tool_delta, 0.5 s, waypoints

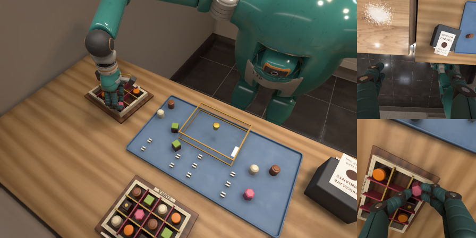R -217 563 504, -1 100 0, -17 0 -99, 17, tips 0 -17 145, 12 17 146, -12 16 146. L 602 319 189, 0 100 0, -85 0 52, 126, tips 0 75 145, 12 -74 147, -12 -74 147. Base. Camera 614, -1 80 60, 100 1 0

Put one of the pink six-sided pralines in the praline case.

R500500500500500510498t500501500i500499500m500500500 L500500500 B500500500
